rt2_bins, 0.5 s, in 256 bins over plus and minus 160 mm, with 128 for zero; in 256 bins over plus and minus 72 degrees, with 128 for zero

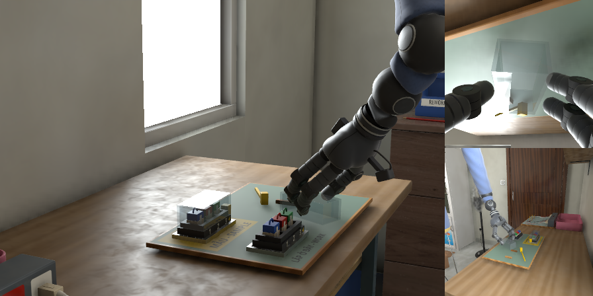R 655 90 56, 53 -32 -79, 51 86 0, 55, tips 0 -39 176, 15 39 178, -15 39 178. Camera 448 1283 406, 30 -93 -21, -95 -31 0

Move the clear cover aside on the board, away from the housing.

0 131 126 122 128 128 128 154 128 128 128 128 128 128 128 128 128
